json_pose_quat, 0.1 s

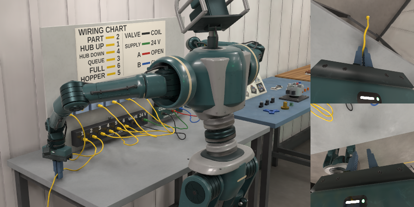R 299 -306 276, -26 0 -96, 1 -100 0, 28. L 458 412 19, -1 0 -100, 95 31 -1, 4. Base. Camera -870 1281 723, 66 -71 -26, -73 -68 -1
{"right": {"position": [0.299, -0.306, 0.276], "rotation": [0.001, -0.991, -0.003, 0.132], "gripper": 0.028}, "left": {"position": [0.458, 0.412, 0.019], "rotation": [0.002, -0.587, -0.809, 0.002], "gripper": 0.004}, "base": [0.000, 0.000, 0.000]}

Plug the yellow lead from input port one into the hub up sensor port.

{"left": {"position": [0.454, 0.405, 0.052], "rotation": [0.002, -0.605, -0.796, 0.002], "gripper": 0.000}}
